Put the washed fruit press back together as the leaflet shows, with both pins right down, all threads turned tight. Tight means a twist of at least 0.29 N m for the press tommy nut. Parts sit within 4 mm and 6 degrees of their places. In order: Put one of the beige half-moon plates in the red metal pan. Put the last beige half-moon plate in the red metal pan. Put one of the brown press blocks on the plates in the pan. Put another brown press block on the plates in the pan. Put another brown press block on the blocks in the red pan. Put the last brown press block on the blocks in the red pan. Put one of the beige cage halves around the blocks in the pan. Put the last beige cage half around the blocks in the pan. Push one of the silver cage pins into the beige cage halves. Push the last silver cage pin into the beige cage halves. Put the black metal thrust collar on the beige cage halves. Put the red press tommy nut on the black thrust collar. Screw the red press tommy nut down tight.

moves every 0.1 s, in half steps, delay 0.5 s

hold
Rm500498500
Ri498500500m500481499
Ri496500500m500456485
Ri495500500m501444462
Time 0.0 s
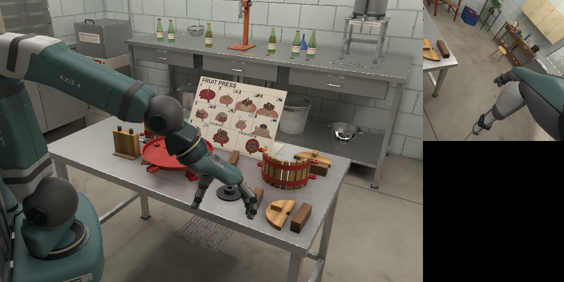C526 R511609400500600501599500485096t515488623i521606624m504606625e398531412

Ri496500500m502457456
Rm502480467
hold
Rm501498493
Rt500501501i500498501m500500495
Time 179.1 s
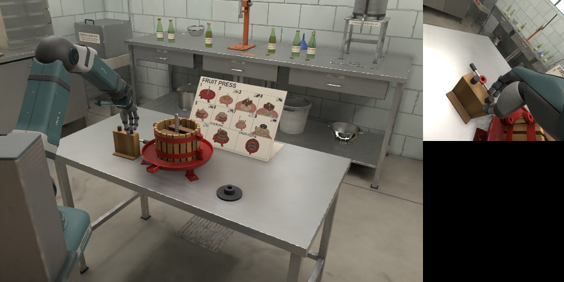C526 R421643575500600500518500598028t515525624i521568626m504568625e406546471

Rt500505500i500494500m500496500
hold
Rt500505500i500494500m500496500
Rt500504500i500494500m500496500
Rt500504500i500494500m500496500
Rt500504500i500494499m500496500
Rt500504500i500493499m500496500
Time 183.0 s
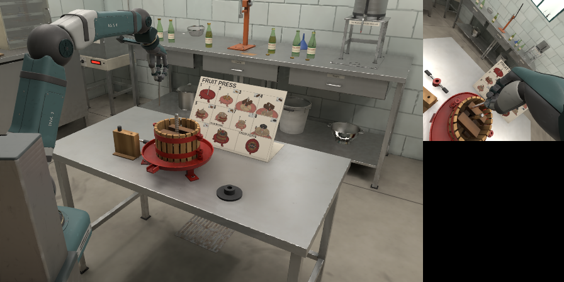C526 R457584562500600500542500591006t515535624i521553625m504560625e411537453

R588544468500516500500
R567558476500512500500
R541562485501506498500
R522554490
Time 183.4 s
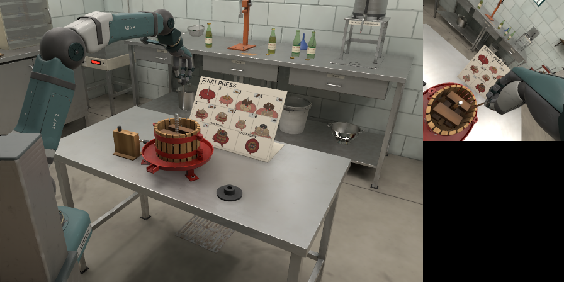C526 R480585554499600500555500584006t515536624i521553625m504560625e418538454

R509538495
R503524499500500500500
R501512498
R501504498
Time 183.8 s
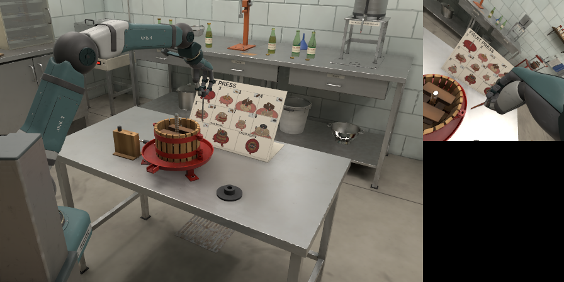C526 R496595548499600500564500577006t515536624i521553625m504560625e425541455

R500500500
hold
hold
R500500500
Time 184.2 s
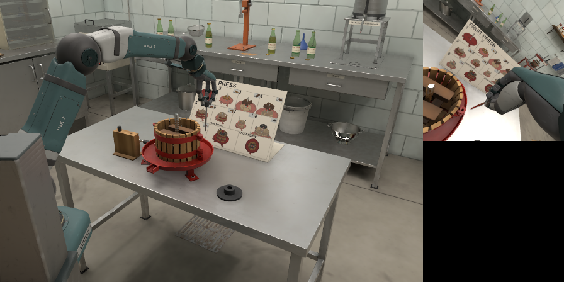C526 R498603548500600500564500577006t515536624i521553625m504560625e426542455

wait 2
R491502505497496501500
R481506509493492501500
R477514514490488502500
R477520514490488502500
R486522507
R495518502497498501500
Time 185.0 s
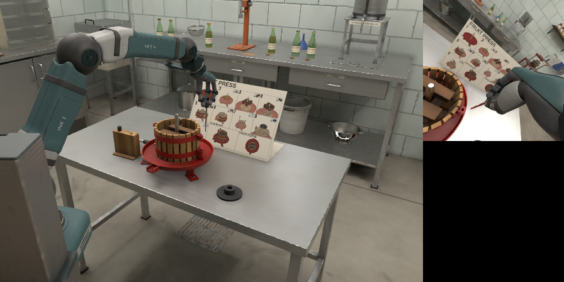C526 R498603548500600500564500577006t515536624i521553625m504560625e426542455

R498512499
hold
hold
R500500500t501512497i499496499m500492497
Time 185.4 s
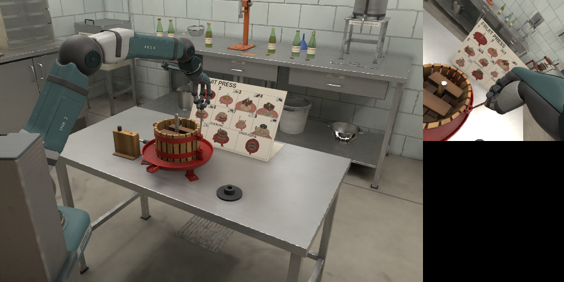C526 R493607550499600493557506582006t515536624i521553625m504560625e426543458

R500502500
hold
hold
hold
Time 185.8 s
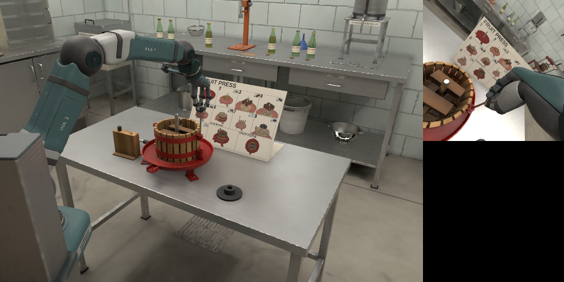C526 R493609550499600492557507582006t515536624i521553625m504560625e427544458

R500502500t501517493i499491496m501490495
R500506500t502520492i499489495m501489495
R500510500t502521491i499488495m501487494
R500512500t502521492
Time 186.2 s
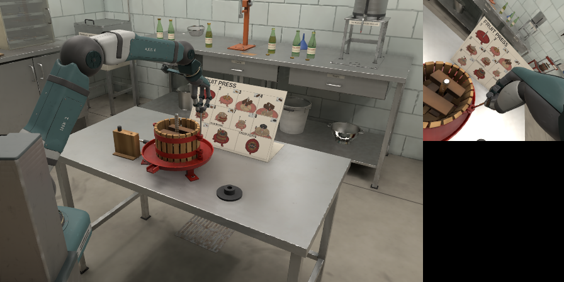C526 R493609550499600492557507582006t515536624i521553625m504560625e427544459

R498510499i500489496
R498508499
R500504500
hold
Rt500517493i499497498
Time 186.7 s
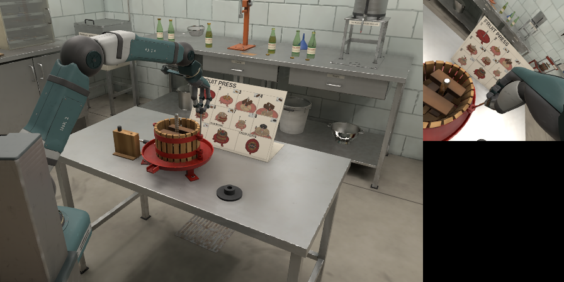C526 R493611550499600492557507582005t515536624i520552625m503559625e427544459

Rt500514495i499499499m502488495
R498504499503500499500
R497514497503500497500
R494526493506502496500t500513495m501488494
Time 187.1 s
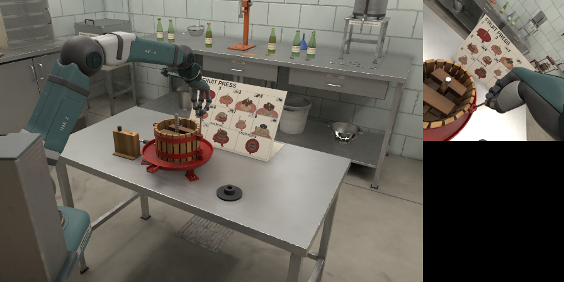C526 R493612550499600493557507582002t516537624i521549624m503560625e427544459

R493540491509502495500
R495546491506502496500
R498550495
R498546499500500500500i500499500m501487494
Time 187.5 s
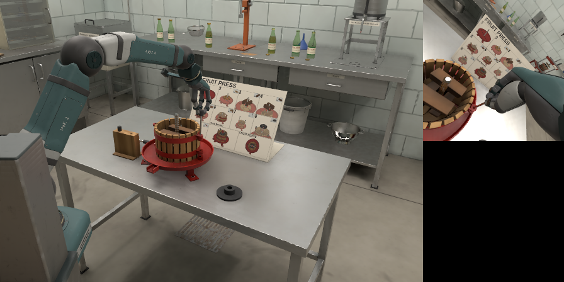C526 R493613550499600493557506582003t515537624i521549624m504560626e427544458

R498536499
R498522499
hold
hold
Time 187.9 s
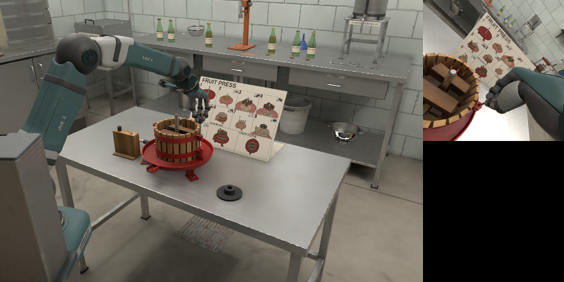C526 R492621548502600498558500581003t515537624i521549624m504561626e425542457

hold
hold
R500502500
R500506500
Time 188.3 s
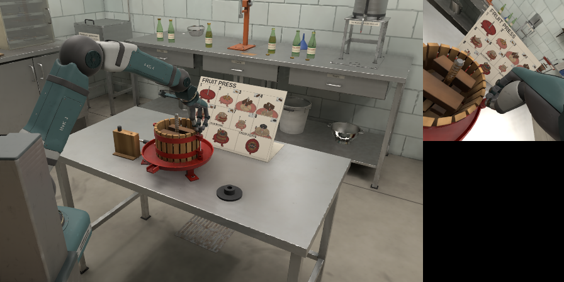C526 R492629548502600498558500581003t515537624i521549624m505561625e427543458

R498510499
R497510501
R498514499t501515495i499500500m500486494
R500500500500500500500t502519493i499499499m500485493
Rt502520492i499498499
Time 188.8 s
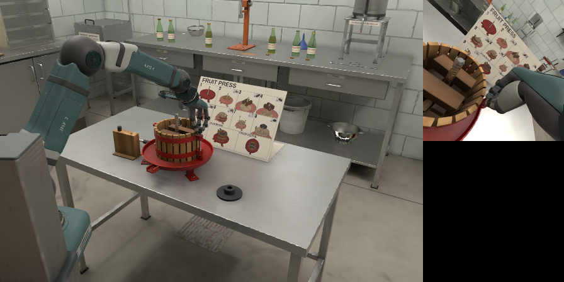C526 R492629548502600498558500581003t515537624i521549624m505561625e427544458

Rt502519493m501485492
R500500500m501484492
Rm501485492
hold
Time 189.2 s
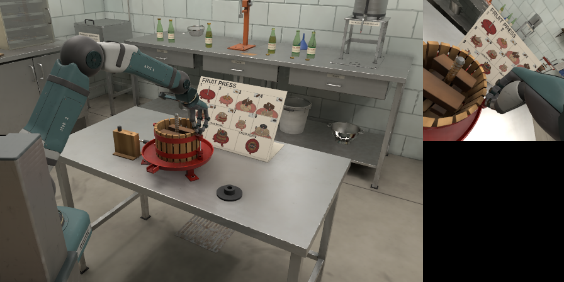C526 R492630548502600499558500581003t515537624i521549624m504560625e427544459

Rt501516494i500499500
R500498500t500513495m502487494
R501496498
R501496498
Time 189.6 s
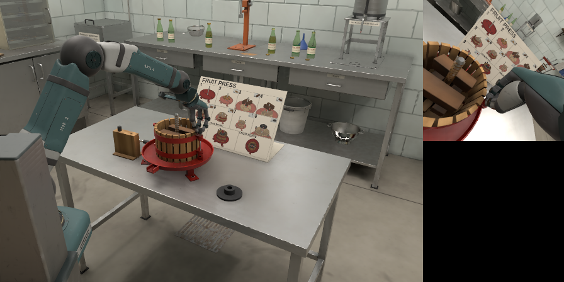C526 R492630548502600499558500581002t515538624i521549624m503560625e427544459

hold
hold
hold
R500504500
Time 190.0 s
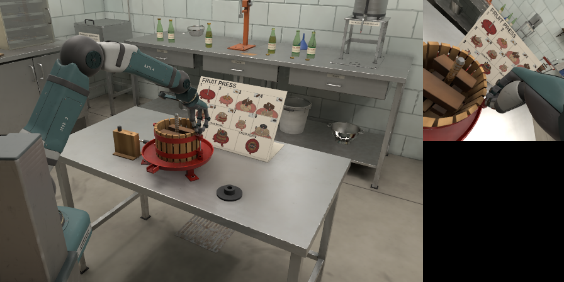C526 R492629548502600499558500581003t515537624i521550624m503560625e427544458

R500508500
R500510500
R500514500497500501500t500516494
R500500500500500500500t500518493i500498499m501485493
R500500500500500500500t501519493
hold
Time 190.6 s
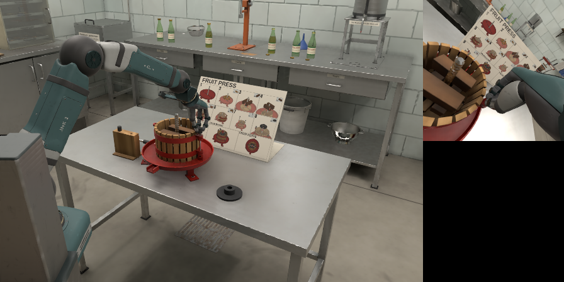C526 R492629548502600499558500581003t515537624i521549624m504560625e427543458

hold
Rt500518493i499497499
hold
Rt500516494i499498499
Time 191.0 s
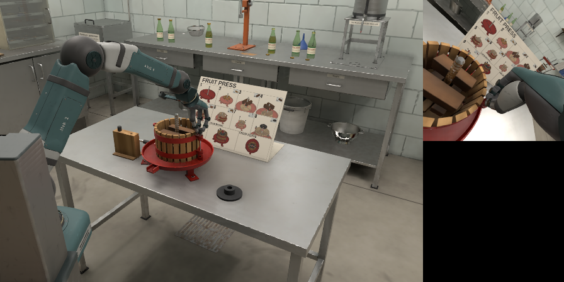C526 R492630548502600499558500581003t515537624i521549624m504560625e427544458

R501498498497500501500t499513496i500500499m502487494
R501496498
R501496498i500499500
hold
hold
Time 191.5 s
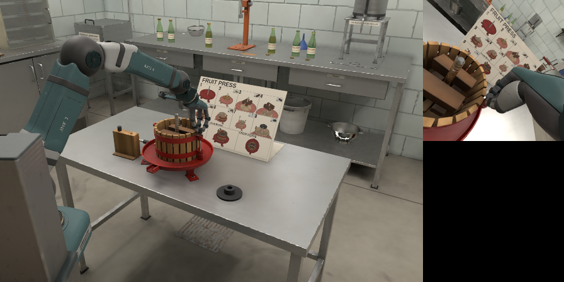C526 R492630548503600499558500581002t515538624i521549624m503560625e427544458

hold
R498502499
R498506499
R500510500
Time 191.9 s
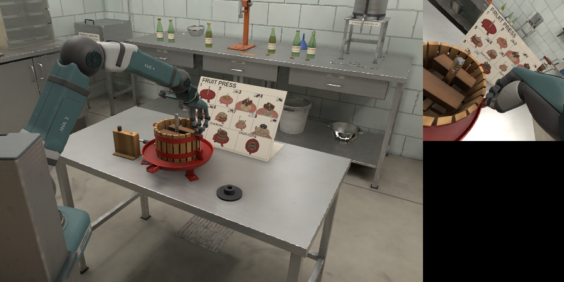C526 R492629548502600498558501581003t515537624i521549624m504561625e427544458

R500512500
R500510500t500515494i500501500
R500500500t500518493i500501500m501485493
Rt501519493i499500500
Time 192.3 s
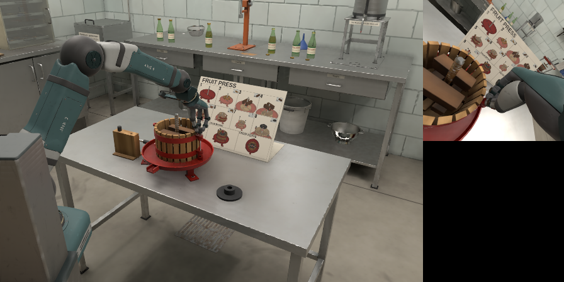C526 R492629548502600498558501581003t515537624i521549624m504561625e427544458

Ri500499500
Rm500487494
R502500501
Rt501518493m500485493
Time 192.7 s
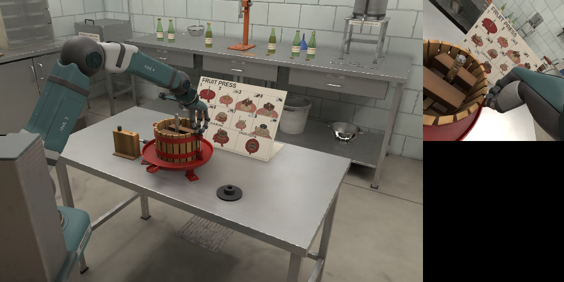C526 R492630548502600498558501581003t515537624i521548623m504561625e427544459

Rt500514495i499501500m500486493
R500498500t500513495
R499494502
R501490503501498498500
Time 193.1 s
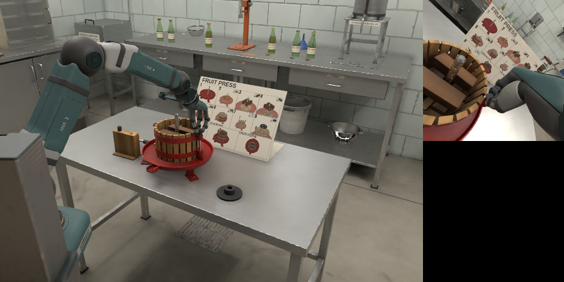C526 R492630548502600498558501581002t515537624i521548624m505561626e427544459

hold
R500498500500500500500
hold
hold
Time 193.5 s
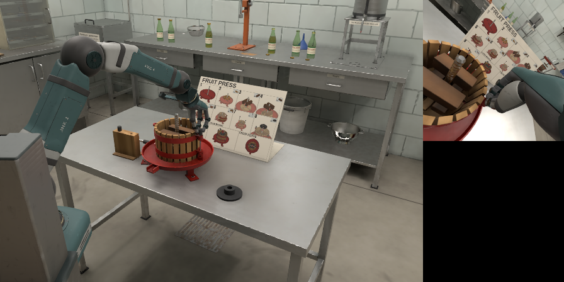C526 R492630548502600498558501581003t515537624i521550624m503560625e427544459

R500502500
R500506500
R500510500
R500510500
R500512500t499515494i500499499m502486493
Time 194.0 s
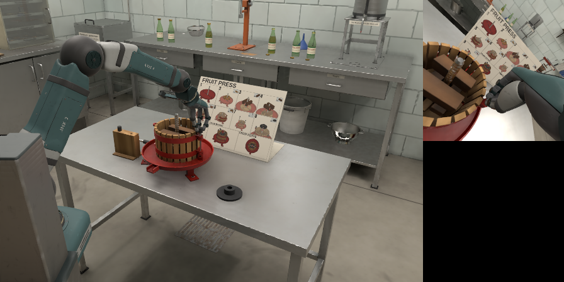C526 R492629548503600498558500582003t515538624i520550624m503560625e427544458

R500500500t500518493i500497499m502485493
Ri500498500
hold
Ri500498499
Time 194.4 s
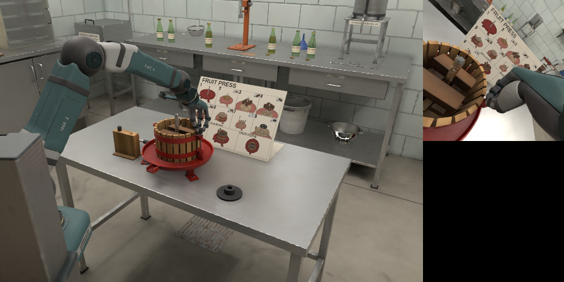C526 R492630548503600498558500582003t515537624i520549624m503560625e427544459

hold
hold
R499498497t499513495i499500500m502487494
R500496496
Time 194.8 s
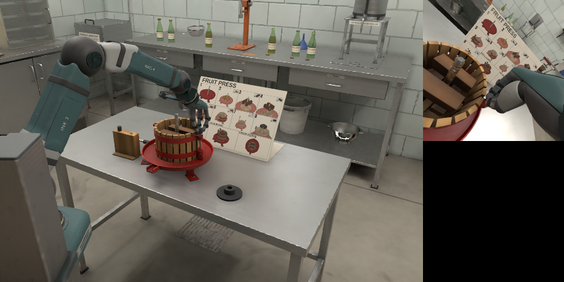C526 R492630548503600498558500582002t515538624i521549624m503560625e427544459

hold
R500498500
hold
hold
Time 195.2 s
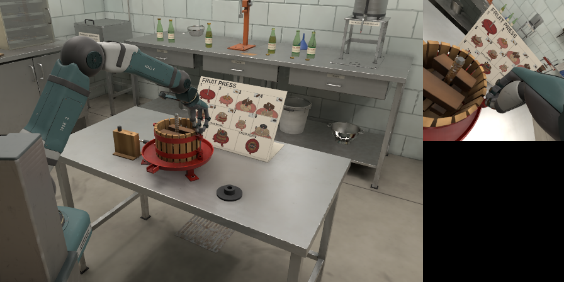C526 R492630548502600498558500582002t515538624i521549624m503560625e427544459

hold
hold
R498500499498498499500
R498500499498496499500
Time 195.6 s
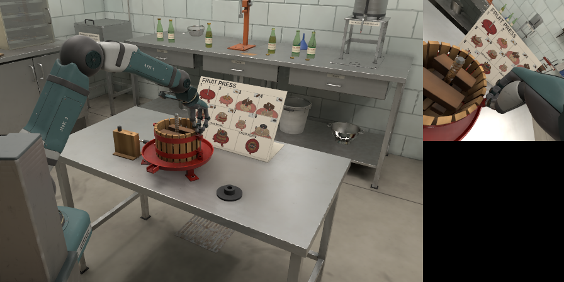C526 R492629548503600498558500582003t514537624i520549624m504561625e427543458

R498498499496496498500
R498500499496496500500
R497500501496496500500
R497500501496496498500
R498500499498496499500
R498504499498498499500
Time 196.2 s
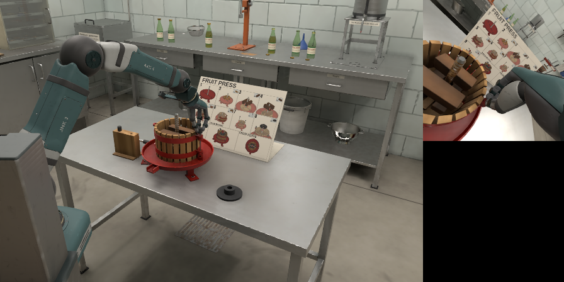C526 R492629548503600497556501583003t514537624i520549624m504561625e427543458

R500508500498498499500
R500512500t501514495i500501500
R501510498
R500500500500500500500t502515494m500486493
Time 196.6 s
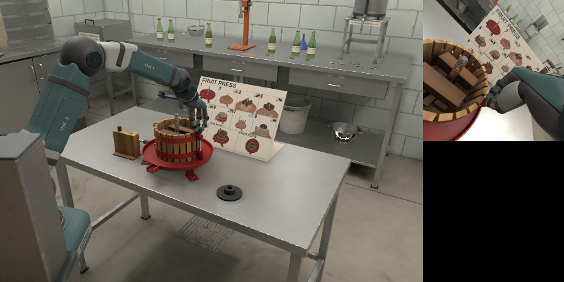C526 R491629548504600494554503584003t514537624i520549624m504561625e427544459

Rt502517494i500500501m500485493
hold
hold
Ri500499499m502485493
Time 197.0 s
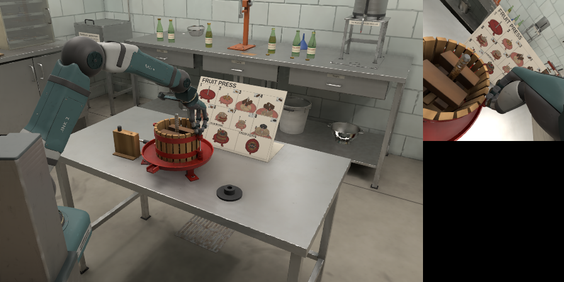C526 R491630548505600494552503585003t514537624i520548624m504561625e427544459

hold
Ri500500499m502486493
R499500497t500508497m501493497
R499498497497500501500t500499500i500500501m499500500
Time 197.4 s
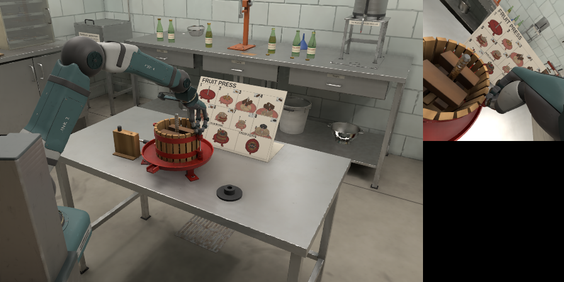C526 R491630548505600494552503585002t515537624i521549624m503560625e427544459

R500498500t500497500i500502501m499502500
R500500500500500500500t500495500i500504501m499504500
R500500500t500491500i501518501m500508499
R500498500t500493501i500520501m501507500
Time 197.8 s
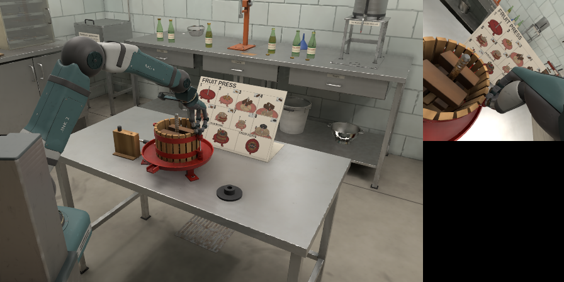C526 R491630548505600494552503585002t515537624i521549624m504560625e427544459

Rt500496500i500521500m501502500
R501498503i500518501m501499500
R501492503i500516502
R502484501i500508501m501498500
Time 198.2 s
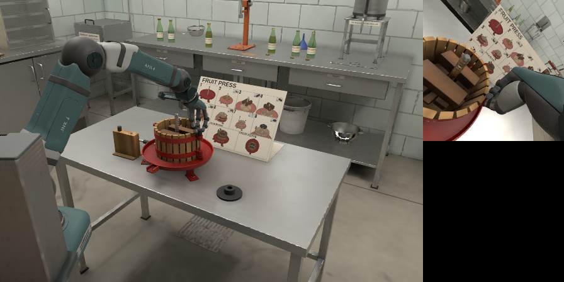C526 R491630548504600493552504585007t515534624i521549624m503563625e427544459

R501474498i500496501
R501468498i500491500
R500468500i500491500m500499500
R500474500i500495500
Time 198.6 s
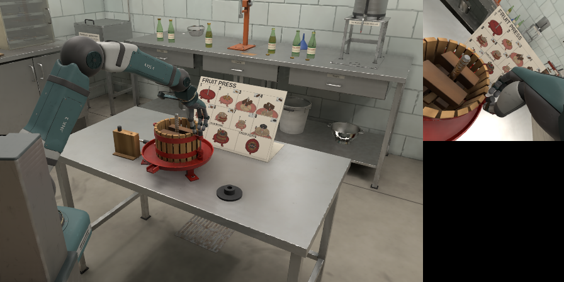C526 R491629548504600493552504585025t515528624i521568624m503568625e427544459

R500482500
R500490500
hold
R500498500
